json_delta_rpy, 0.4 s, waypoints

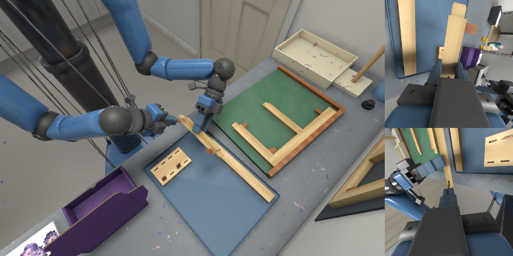R 369 142 204, 2 70 -71, -2 -71 -70, 2. L 438 207 151, 22 -70 -68, -2 -70 71, 35. Base. Camera 705 -31 776, -40 31 -86, 66 75 -4

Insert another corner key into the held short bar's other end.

{"right": {"position": {"x": 1.8, "y": 6.9, "z": -9.9}, "rotation": {"roll": 1.0, "pitch": -0.3, "yaw": 0.5}, "grip": 0.00}, "left": {"position": {"x": 0.1, "y": 0.3, "z": 0.0}, "grip": 0.00}}
